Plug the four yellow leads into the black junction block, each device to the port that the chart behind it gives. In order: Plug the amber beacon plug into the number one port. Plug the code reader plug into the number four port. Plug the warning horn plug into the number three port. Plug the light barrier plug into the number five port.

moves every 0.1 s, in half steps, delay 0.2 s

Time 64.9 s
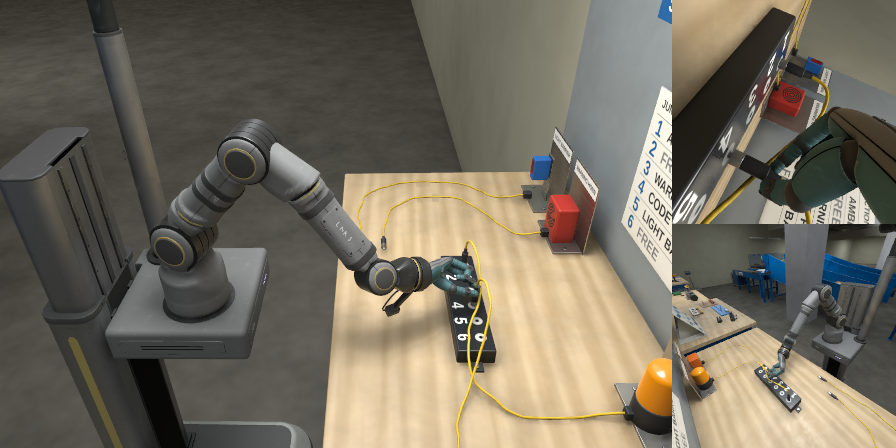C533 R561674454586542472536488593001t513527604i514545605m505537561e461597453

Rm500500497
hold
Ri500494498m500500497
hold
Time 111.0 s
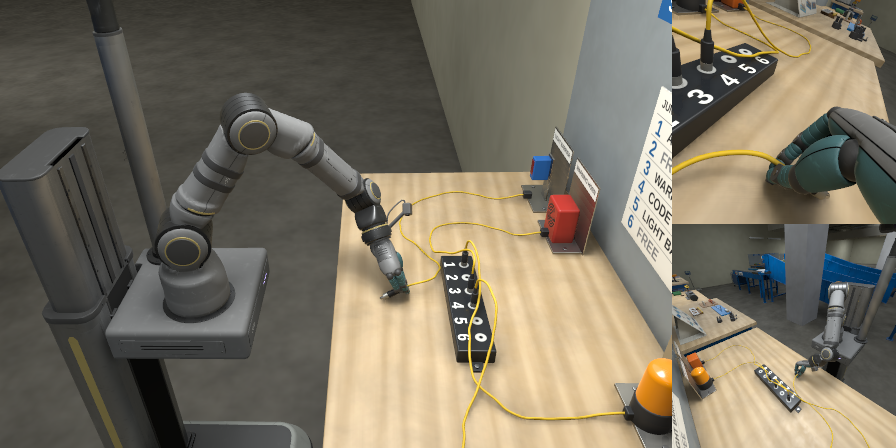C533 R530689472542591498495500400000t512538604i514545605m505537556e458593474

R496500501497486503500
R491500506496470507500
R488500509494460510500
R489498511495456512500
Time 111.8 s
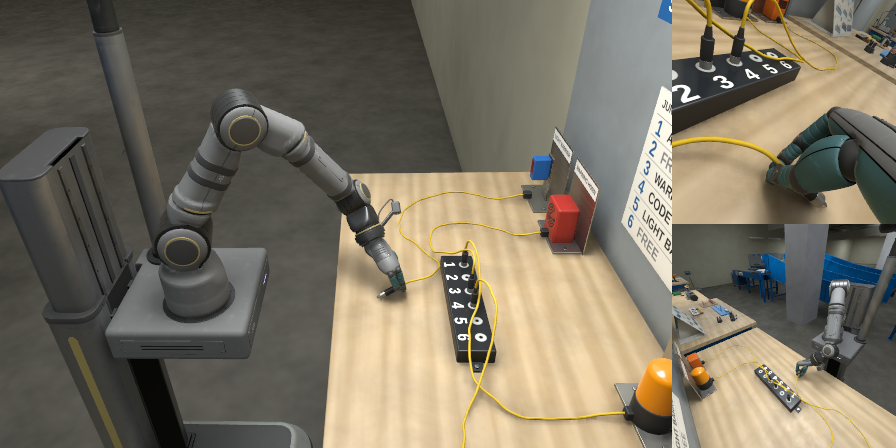C533 R528689475534594506525497403000t512538604i514545605m505537556e453590473

R492500517493456512500
R492500519493456512500t501507498i501494498m500500499
R492500519495456512500t501508498i501493498
R495500520495454512500t501509497i501491497m500500498
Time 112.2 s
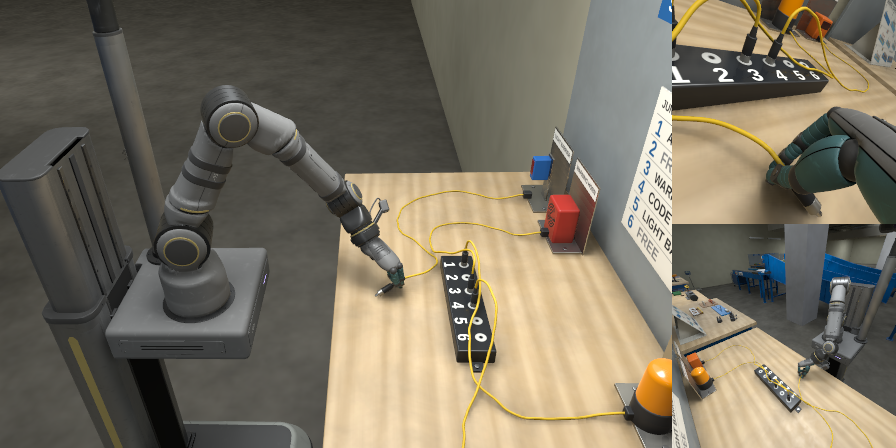C533 R526689478525596510550496413000t512538604i514546605m505537556e450588472

R495500520495454512500t502510496m500500498
R495500522495454512500
R495500522495456512500m500501498
R495500522494458510500i502491496
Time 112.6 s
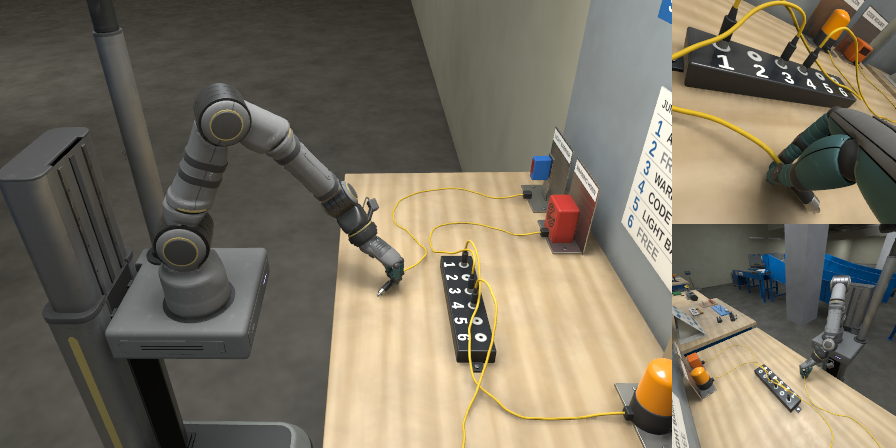C533 R525689482515598512572497430000t512538604i514545605m505537554e447587471

R498500515496470507500i502490496
hold
hold
Rt502510496
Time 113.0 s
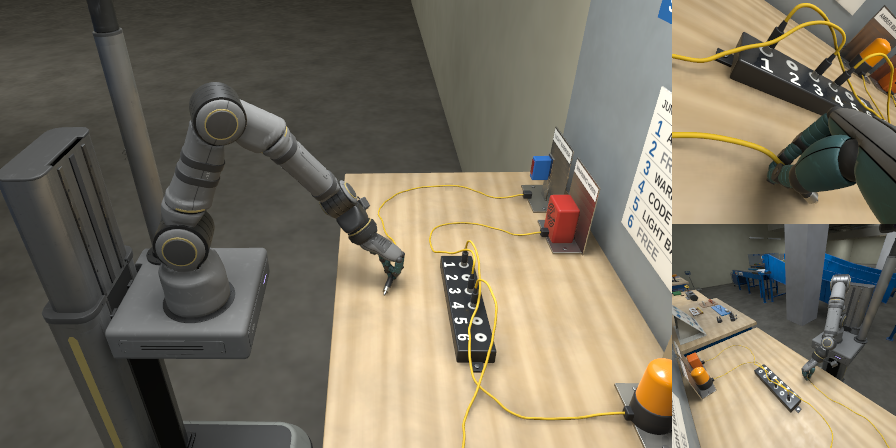C533 R524689485507599511586500448000t512539604i514545605m505538553e446587470

hold
hold
Rt502504498i500495498m500500502
Rt502493500i499504500m500499505
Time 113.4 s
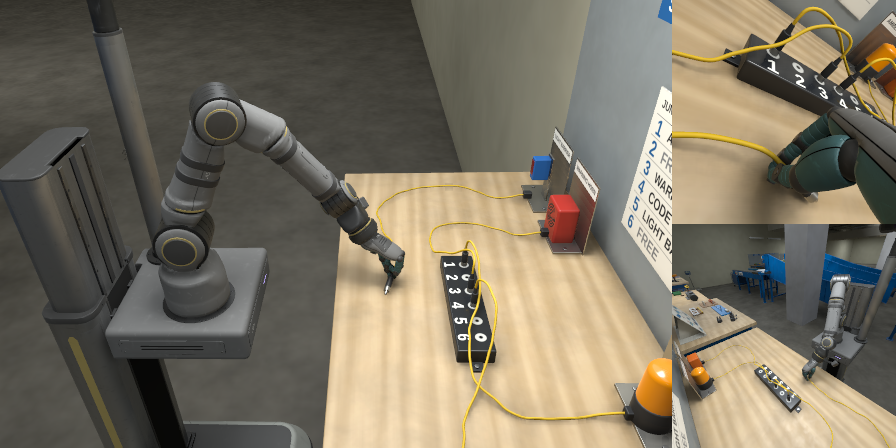C533 R524689485507599512586500449000t511539604i514545605m505538553e446587470

Rt501485500i498510500m500498507
Rm500499507
hold
hold
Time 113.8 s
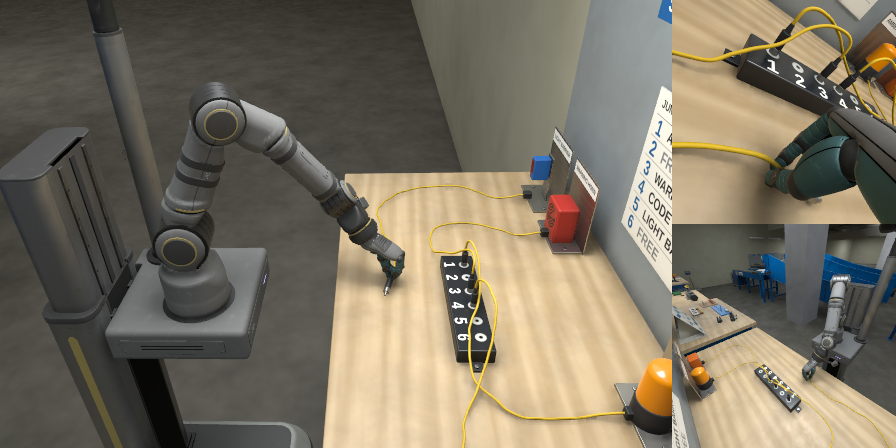C533 R524689485507599512586500449001t512530604i513551605m506536558e446587470

Rm500500501
hold
hold
hold
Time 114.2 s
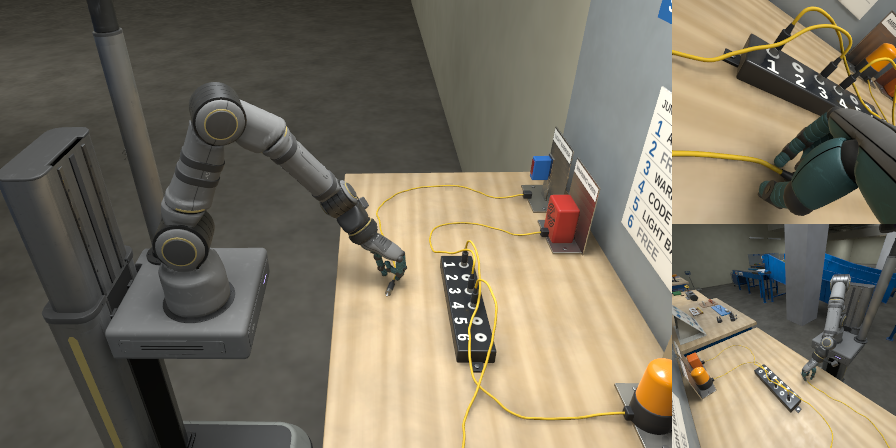C533 R524689485507599512586500449009t512524604i513555605m506537562e446587470

hold
R499498498
R499486498498500501500
R500474500493498504500
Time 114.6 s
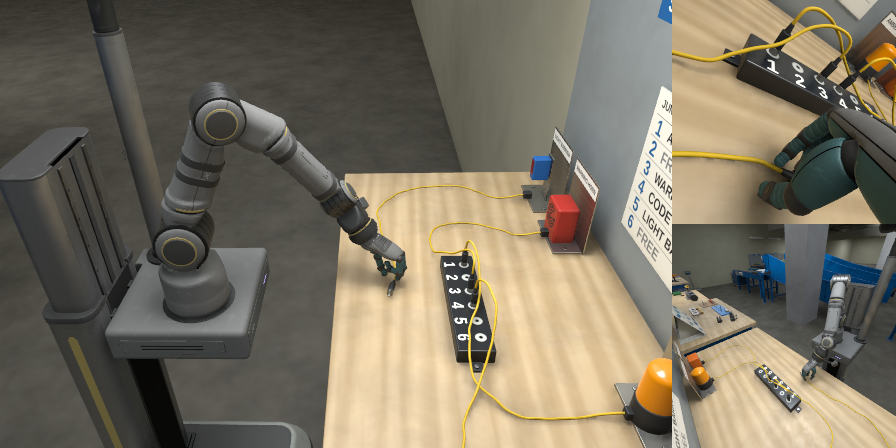C533 R524689485507599512586500449009t512524604i513555605m506536562e446587470

R501468502482494509500
R501468502471490516500
R499472502463488518500
R499476502460488521500
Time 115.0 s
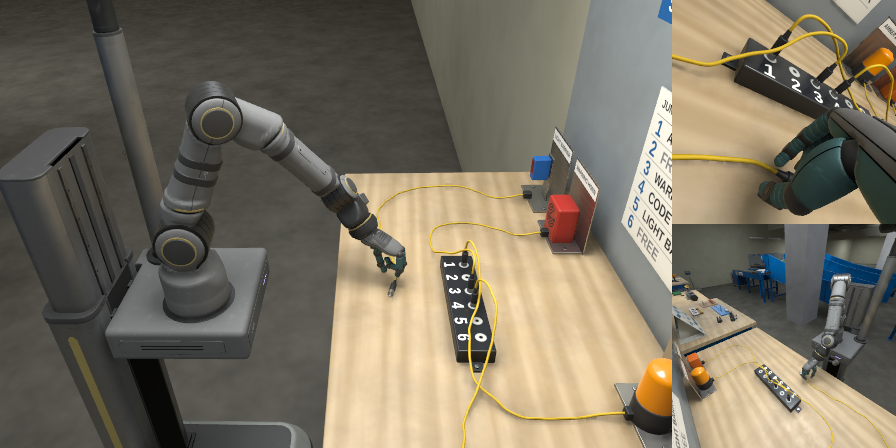C533 R523685485504600505587499450009t512524604i513555605m506536562e445586470

R497478503458488521500
R497480503458488521500
R496482501458488520500
R496486501461488518500
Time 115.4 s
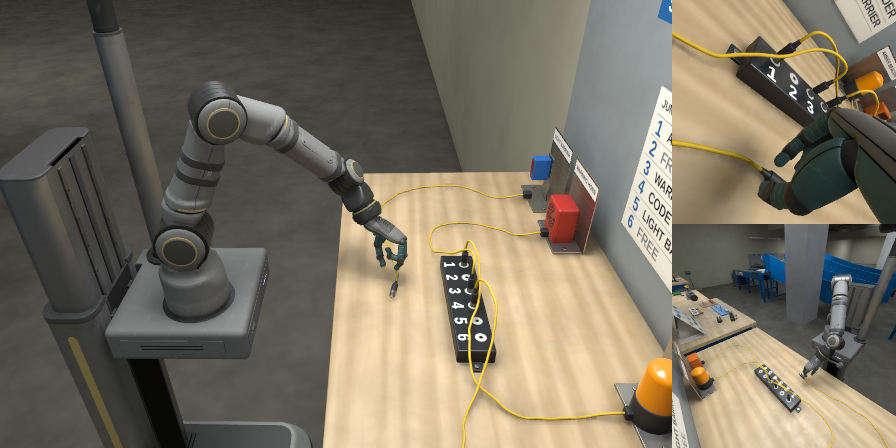C533 R523681485492598482590499457009t512524604i513555605m506536562e448587472

R498490501473492513500
hold
R499498498
hold
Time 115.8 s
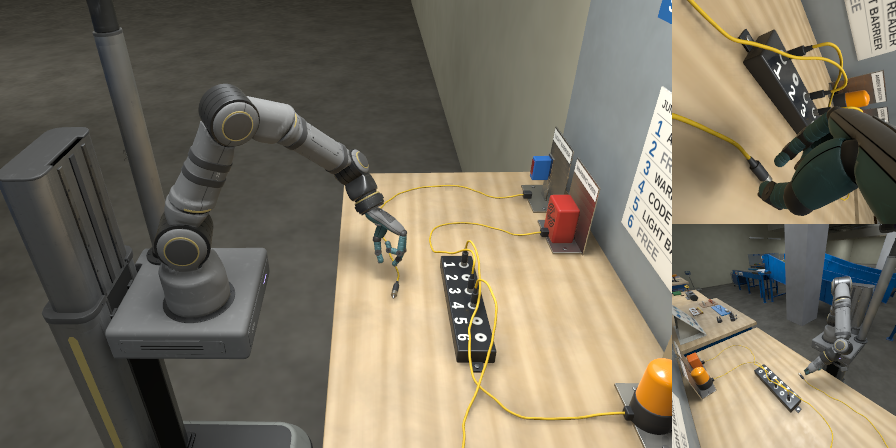C533 R522679485484591461593500463009t512524604i513555605m506536562e451589474

hold
hold
hold
hold
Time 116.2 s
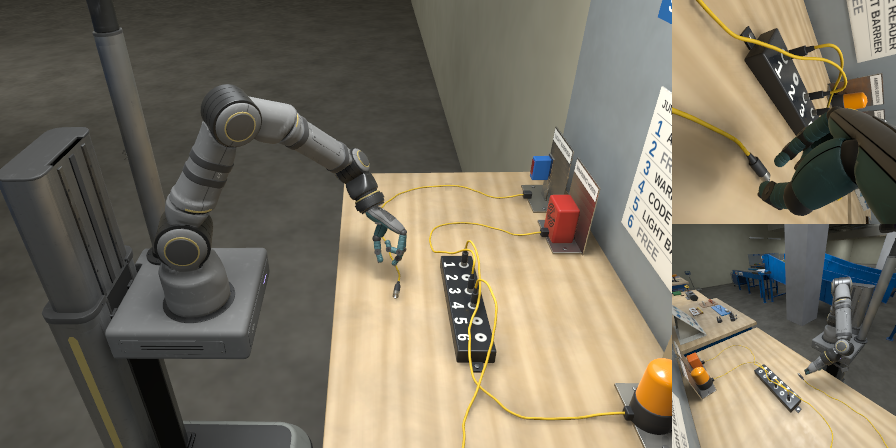C533 R522679485484590461593500463009t512524604i513555605m506536562e451589474

hold
hold
hold
hold
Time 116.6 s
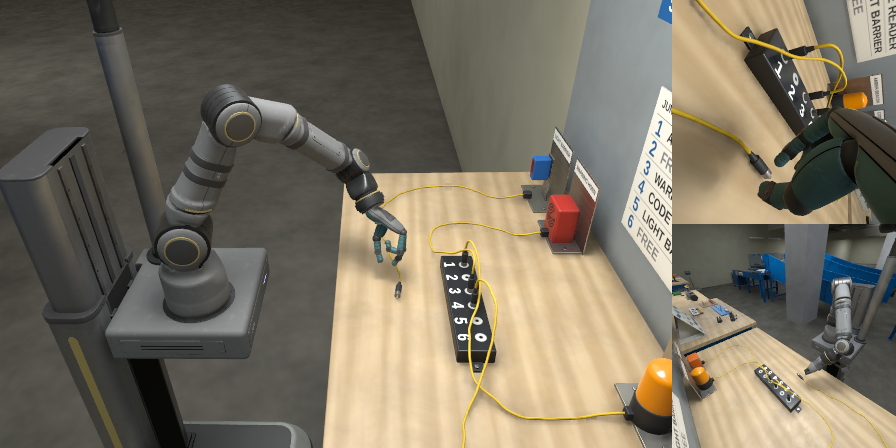C533 R522679485484591461593500463009t512524604i513555605m506536562e451589474

hold
hold
hold
hold
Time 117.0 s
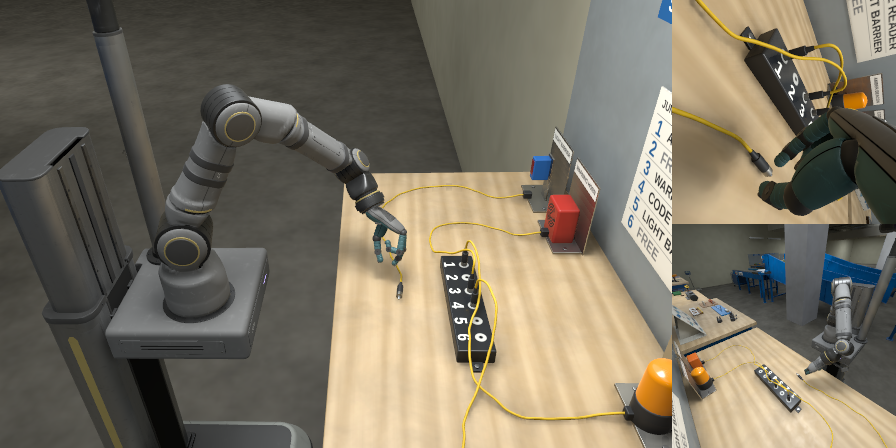C533 R522679485484591461593500463009t512524604i513555605m506536562e451589474

hold
hold
hold
hold
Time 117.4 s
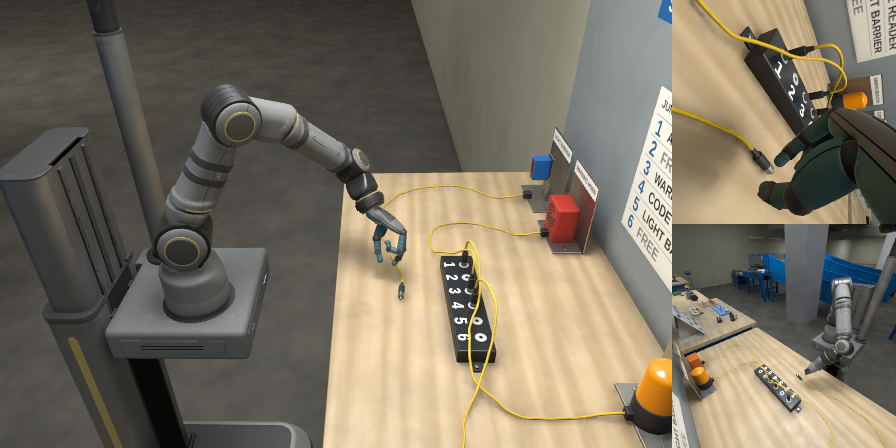C533 R522679485484591461593500463009t512524604i513555605m506536562e451589474

hold
hold
hold
hold
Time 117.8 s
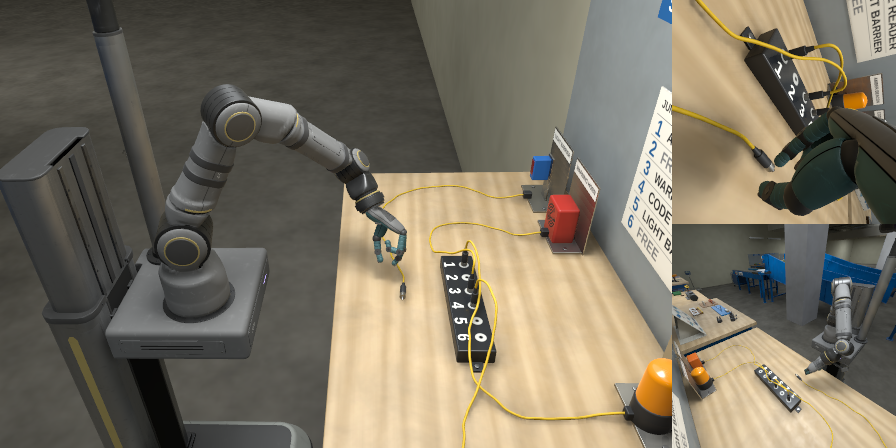C533 R522679485484591461593500463009t512524604i513555605m506536562e451589474

hold
hold
hold
hold
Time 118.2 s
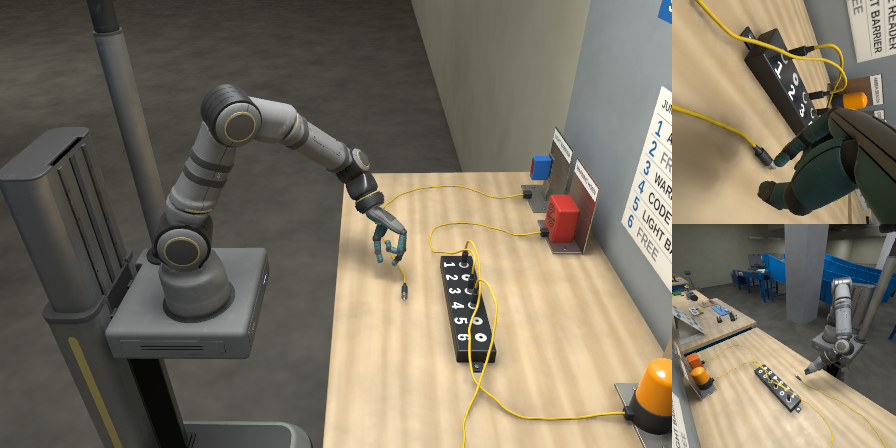C533 R522679485484591461593500463009t512524604i513555605m506536562e451589474

hold
hold
hold
hold
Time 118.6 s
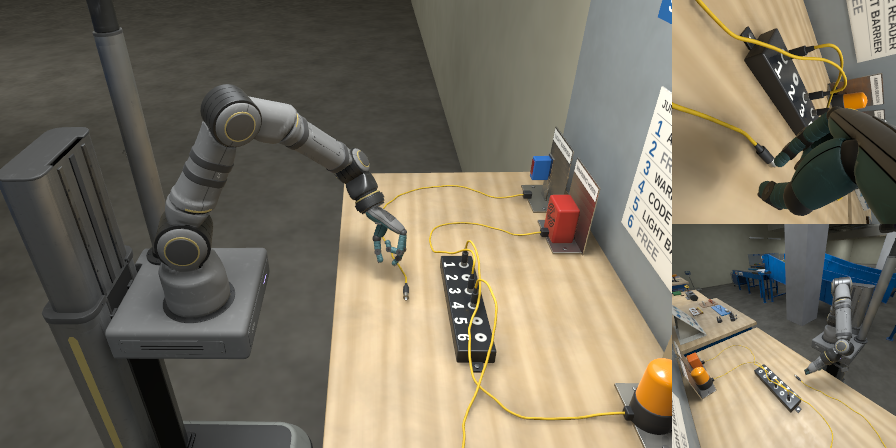C533 R522679485484591461593500463009t512524604i513555605m506536562e451589474

hold
hold
hold
hold
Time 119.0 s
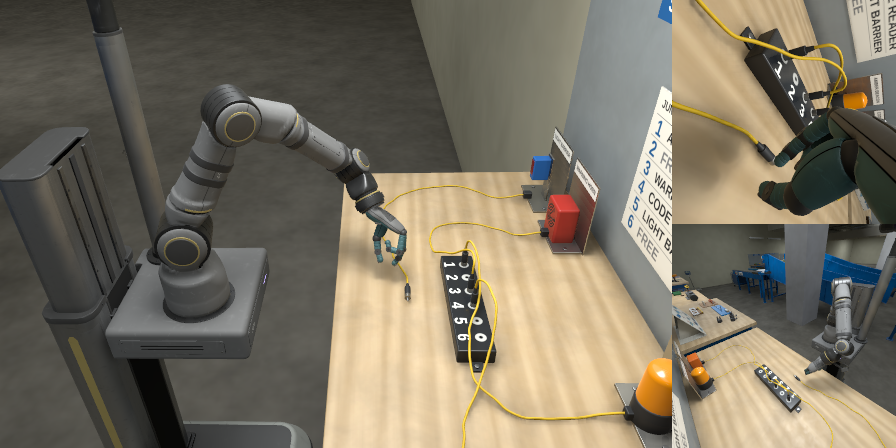C533 R522679485484591461593500463009t512524604i513555605m506536562e451589474

hold
hold
hold
hold
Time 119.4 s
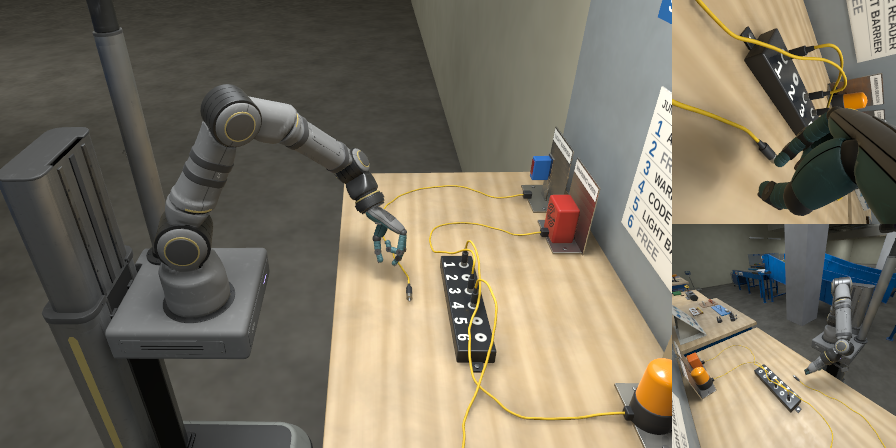C533 R522679485484591461593500463009t512524604i513555605m506536562e451589474

hold
hold
hold
hold
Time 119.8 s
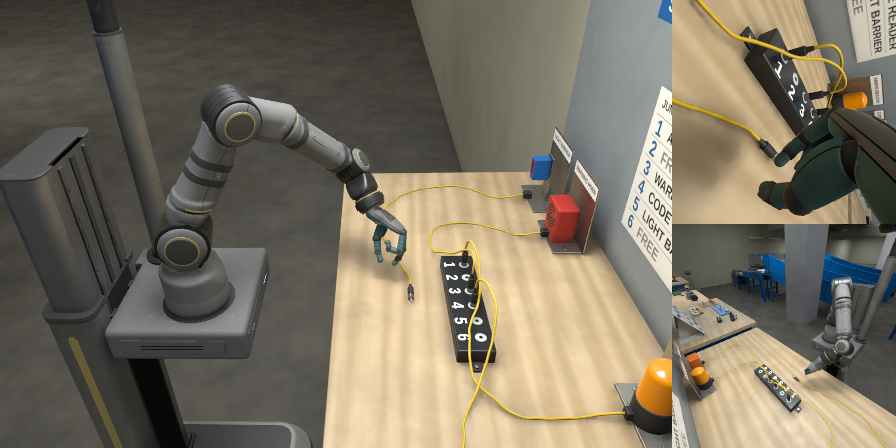C533 R522679485484591461593500463009t512524604i513555605m506536562e451589474

hold
hold
hold
hold
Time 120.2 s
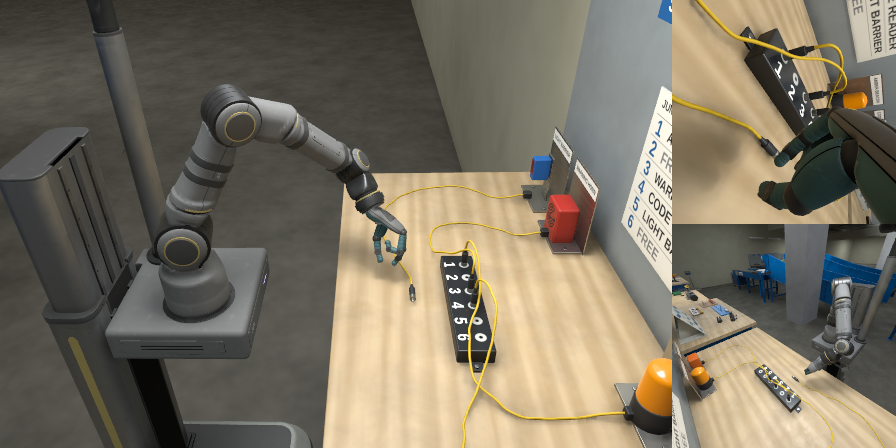C533 R522679485484591461593500463009t512524604i513555605m506536562e451589474

hold
hold
hold
hold
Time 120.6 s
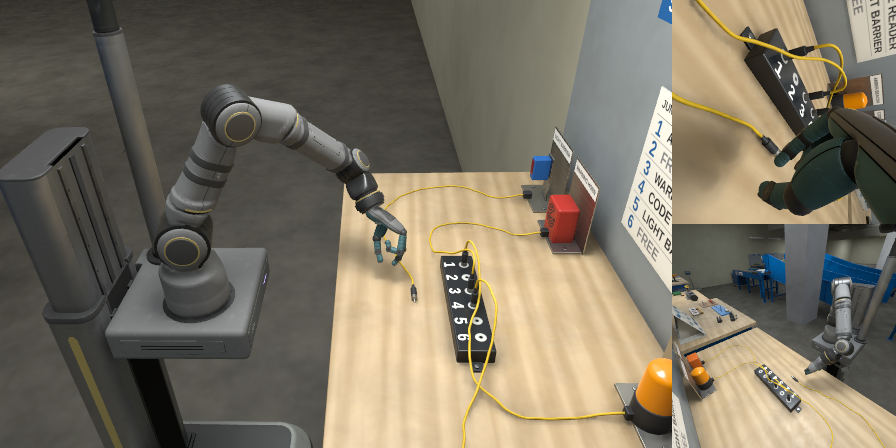C533 R522679485484591461593500463009t512524604i513555605m506536562e451589474

hold
hold
hold
hold
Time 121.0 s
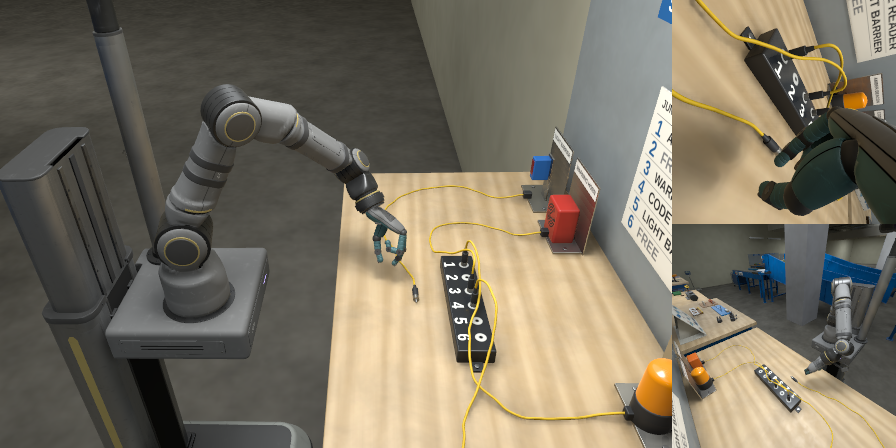C533 R522679485484591461593500463009t512524604i513555605m506536562e451589474

hold
hold
hold
hold
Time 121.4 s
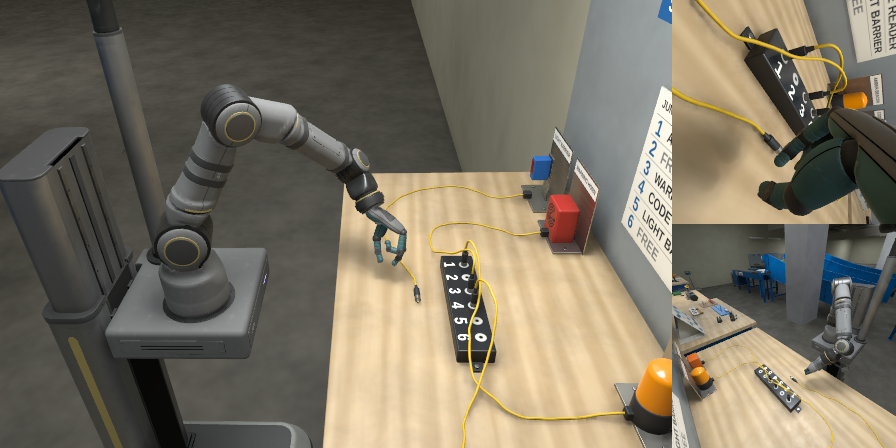C533 R522679485484591461593500463009t512524604i513555605m506536562e451589474

hold
hold
hold
hold
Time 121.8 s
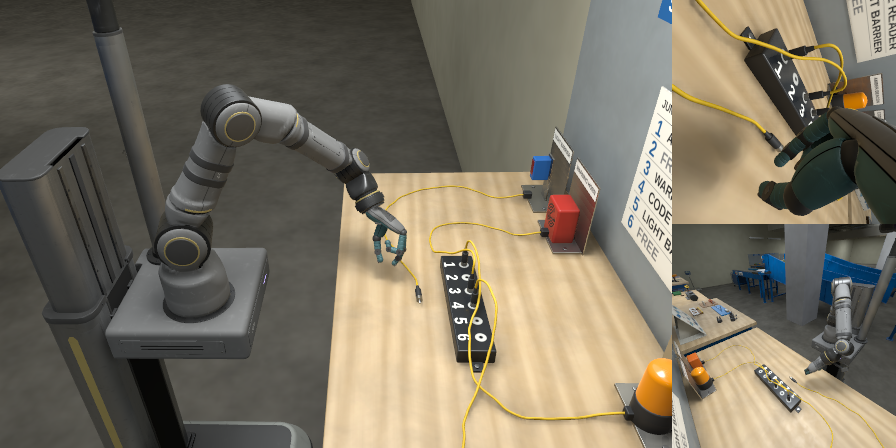C533 R522679485484591461593500463009t512524604i513555605m506536562e451589474

hold
hold
hold
hold
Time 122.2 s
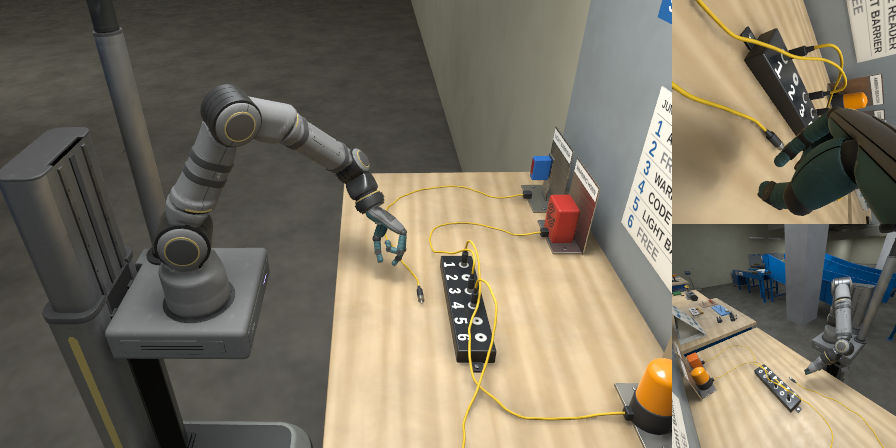C533 R522679485484591461593500463009t512524604i513555605m506536562e451589474

hold
hold
hold
hold
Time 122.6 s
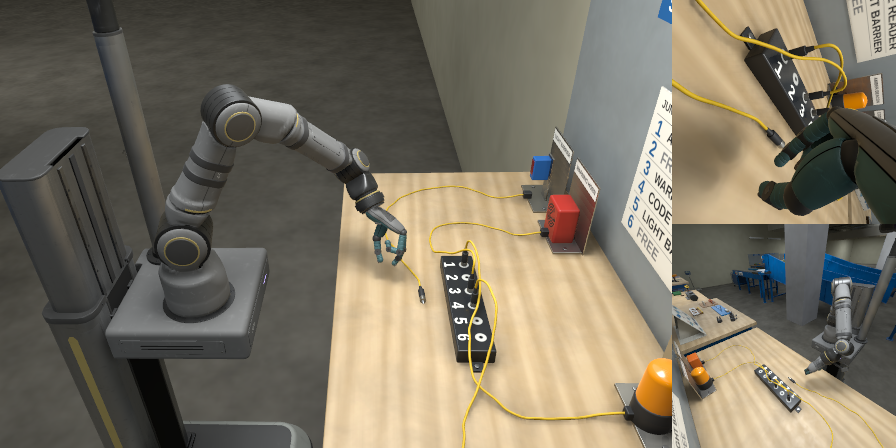C533 R522679485484591461593500463009t512524604i513555605m506536562e451589474

hold
hold
hold
hold
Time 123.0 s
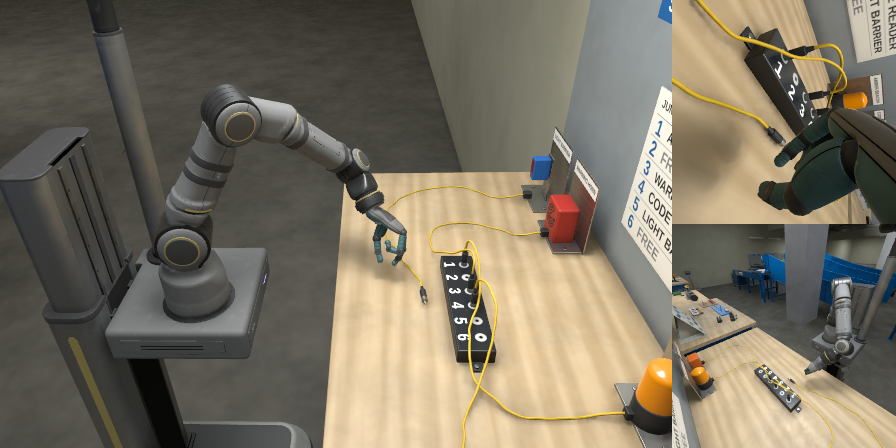C533 R522679485484591461593500463009t512524604i513555605m506536562e451589474

hold
hold
hold
hold
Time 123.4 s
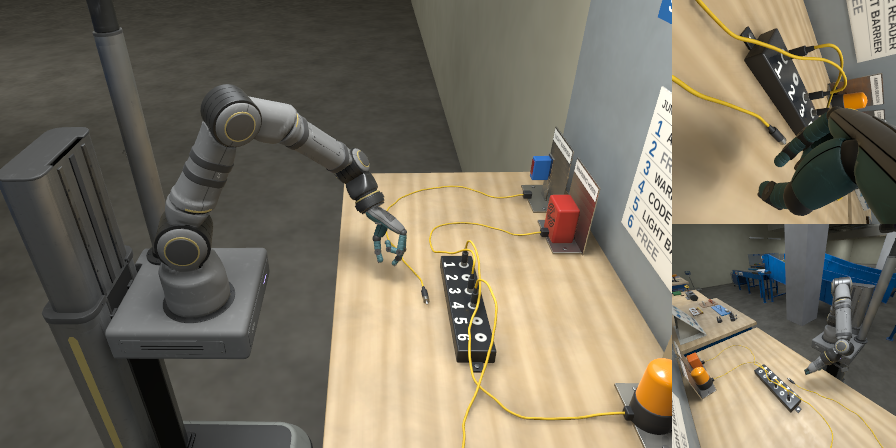C533 R522679485484591461593500463009t512524604i513555605m506536562e451589474

hold
hold
hold
hold
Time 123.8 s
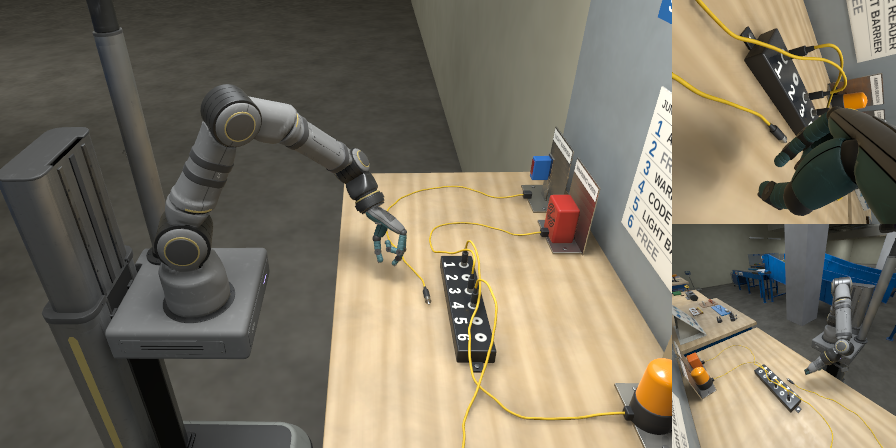C533 R522679485484591461593500463009t512524604i513555605m506536562e451589474

hold
hold
hold
hold
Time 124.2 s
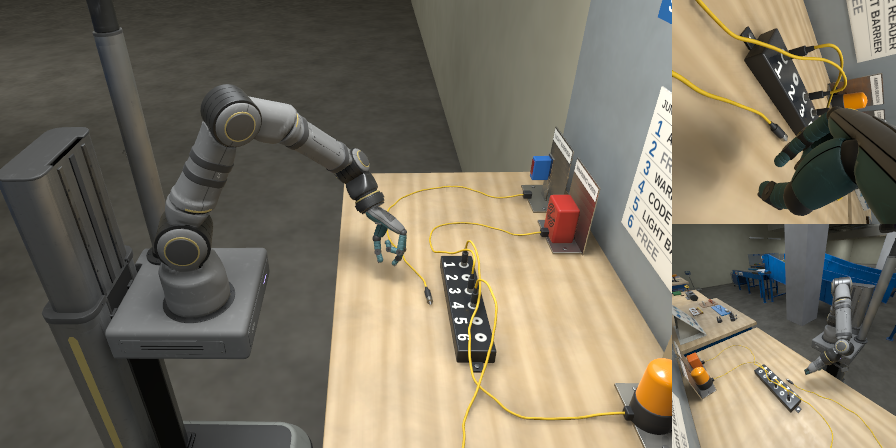C533 R522679485484591461593500463009t512524604i513555605m506536562e451589474

hold
hold
hold
hold
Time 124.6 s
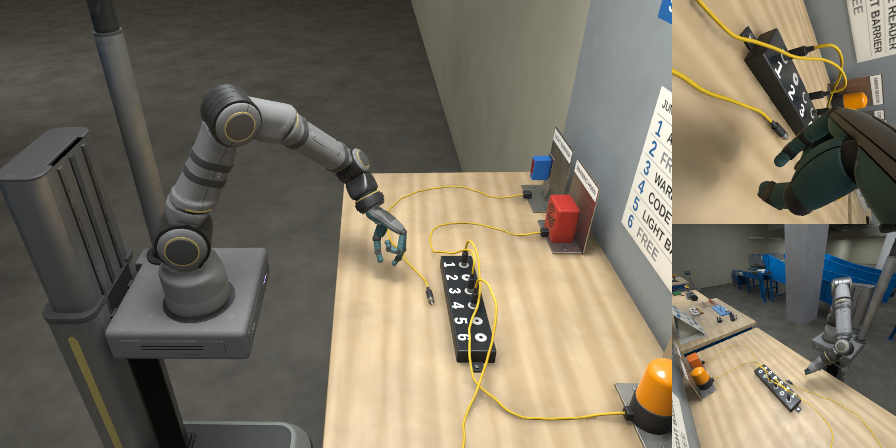C533 R522679485484591461593500463009t512524604i513555605m506536562e451589474

hold
hold
hold
hold
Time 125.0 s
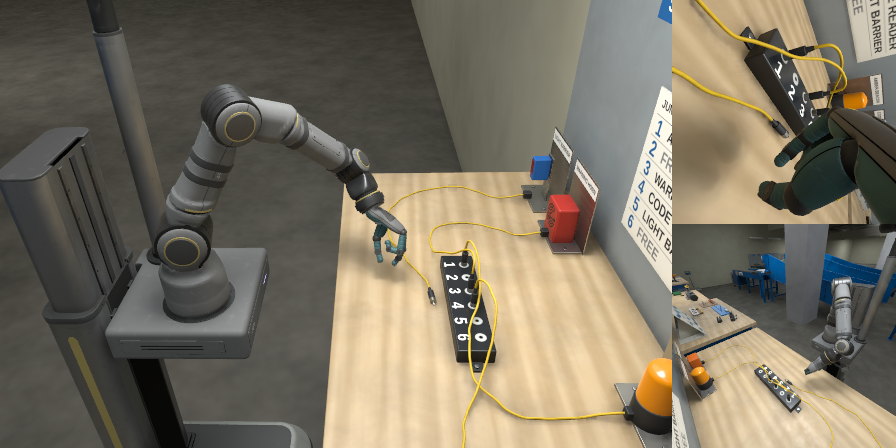C533 R522679485484591461593500463009t512524604i513555605m506536562e451589474

hold
hold
hold
hold
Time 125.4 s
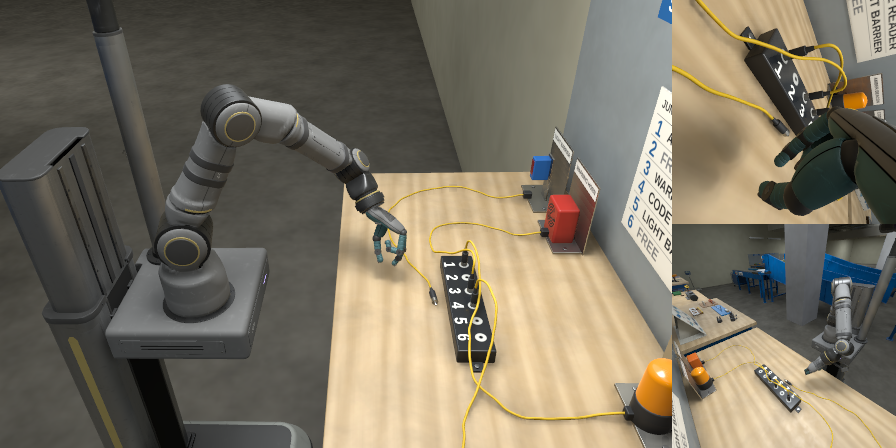C533 R522679485484591461593500463009t512524604i513555605m506536562e451589474

hold
hold
hold
hold
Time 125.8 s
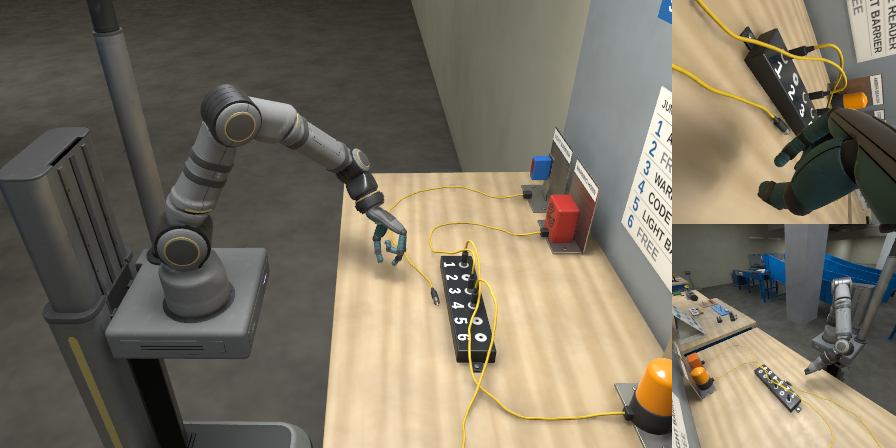C533 R522679485484591461593500463009t512524604i513555605m506536562e451589474

hold
hold
hold
hold
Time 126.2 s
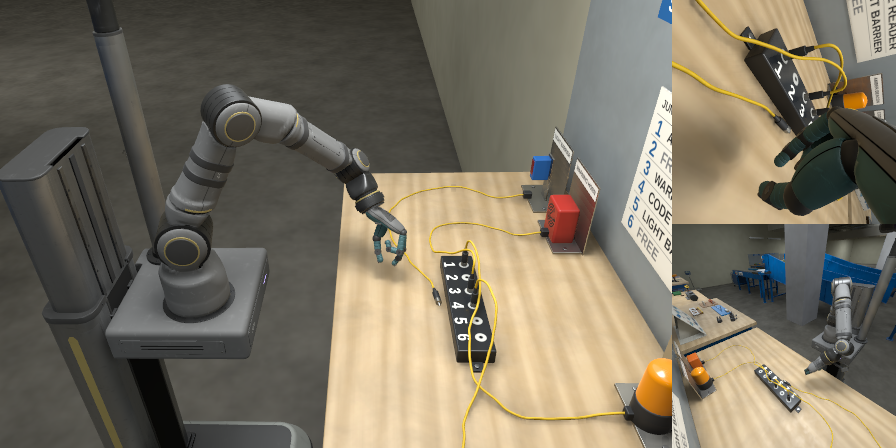C533 R522679485484591461593500463009t512524604i513555605m506536562e451589474

hold
hold
hold
hold
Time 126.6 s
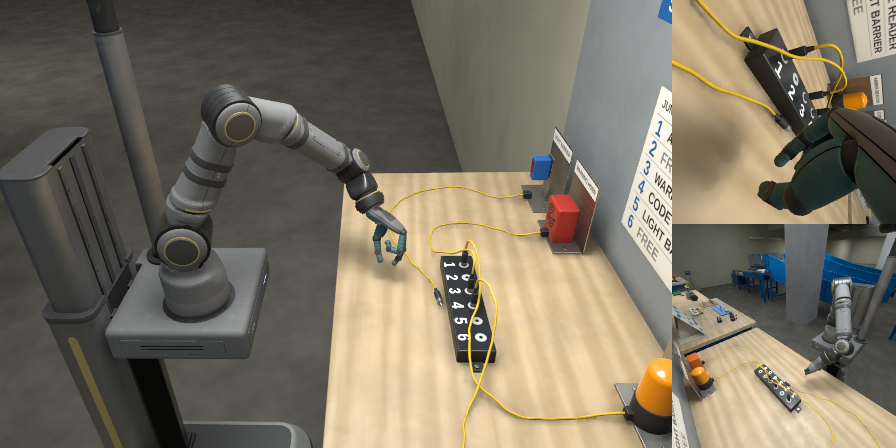C533 R522679485484591461593500463009t512524604i513555605m506536562e451589474

hold
hold
hold
hold
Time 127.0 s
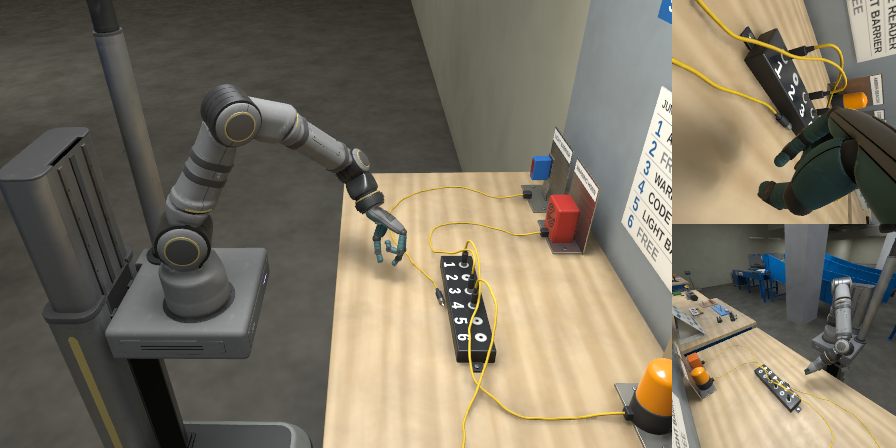C533 R522679485484591461593500463009t512524604i513555605m506536562e451589474

hold
hold
hold
R504496493498494501500t500494500i500506500
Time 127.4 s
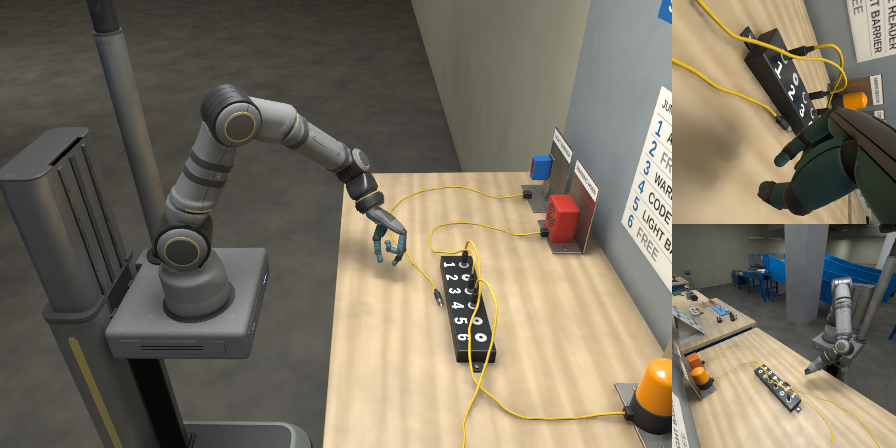C533 R522679485484591461593500463009t512524604i513555605m506536562e451589474

R511490487496488501500t500488500i500512500
R516488481496484501500t500484500i500516500
R517490479496486501500t500482500i500518500
R517492479498488501500t500481500i500518500
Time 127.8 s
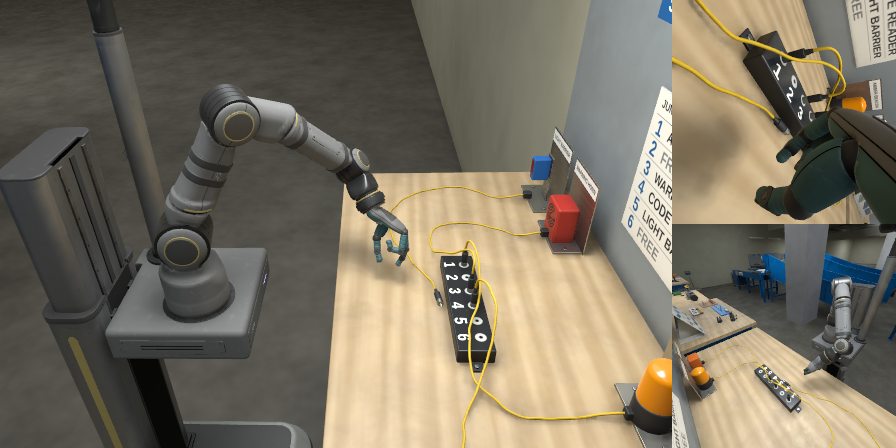C533 R523677483486590458595500468025t512514604i512566605m506536562e450589473

R519492478498490501500t501484500i501517499
R519494478498490501500t501487499i501512498
R521494478498492501500
R519496478498492501500
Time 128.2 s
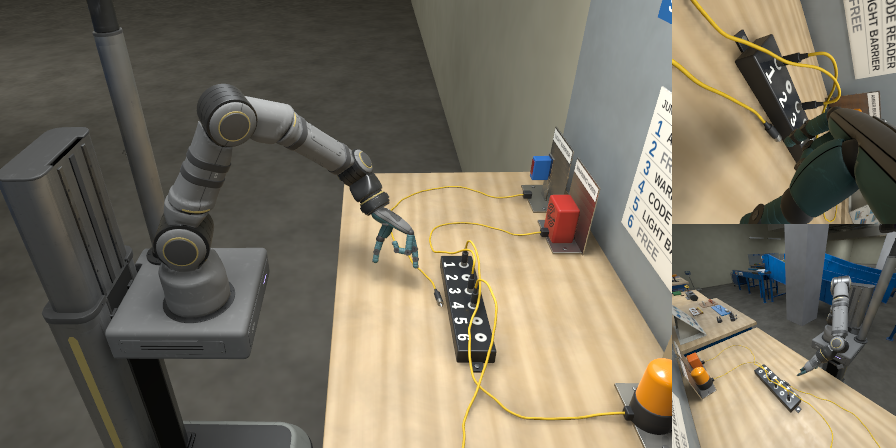C533 R526676479488589456597500474056t513493604i513588604m506536562e450588472

R521496478498492501500
R519498478498492501500
R521498478498492501500
R519500478498492501500
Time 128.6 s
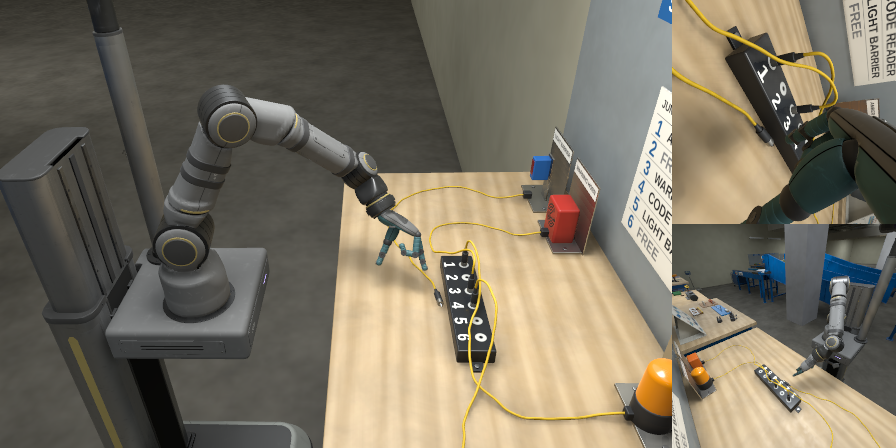C533 R530676476490589455598500479059t513490603i513587605m506536562e450588471

R521500478498490501500
R519502478498490501500
R519504478498490501500
R517508479498490499500
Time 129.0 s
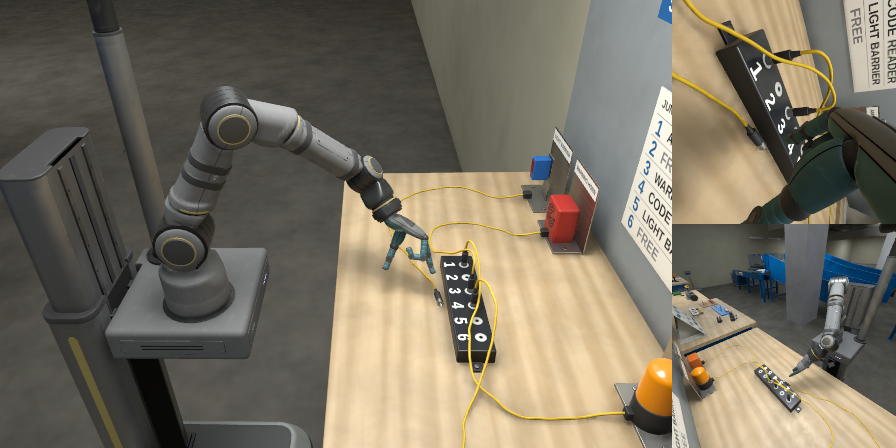C533 R533676472492588453599500484059t513490603i513587605m506536562e451589470

R518510481498488499500
R514516484496488501500
R511520489496488501500
R506526492498490501500
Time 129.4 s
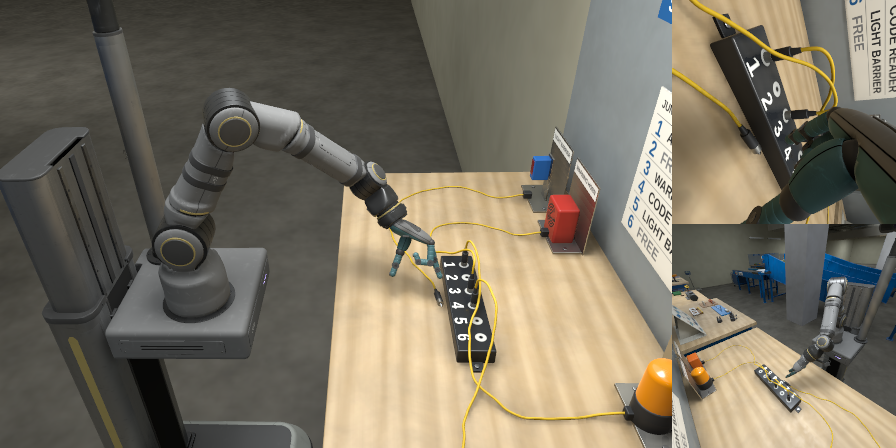C533 R536677469496587451600500491059t513490603i513587605m506536562e452589469

R501530496
R499532498
R500530500
R502530499
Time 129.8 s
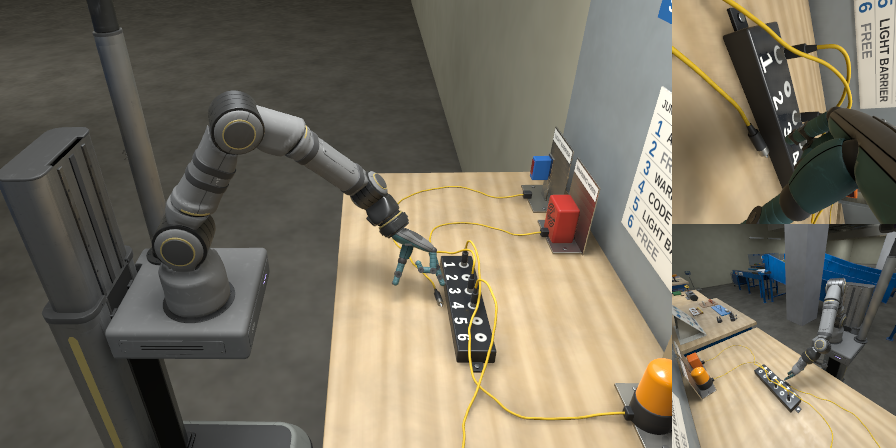C533 R537683468497587450600500495059t513490603i513587605m506536562e455591469

R500530500
R501530498
R499526498
R499518498
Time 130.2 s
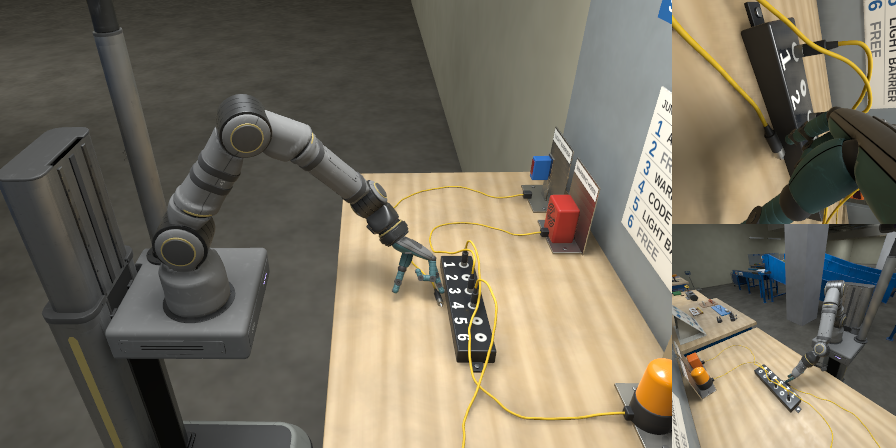C533 R537688468497587450600500495059t513490603i513587605m506536562e458593469

Ri500502499
hold
hold
Rt500502501i501499501
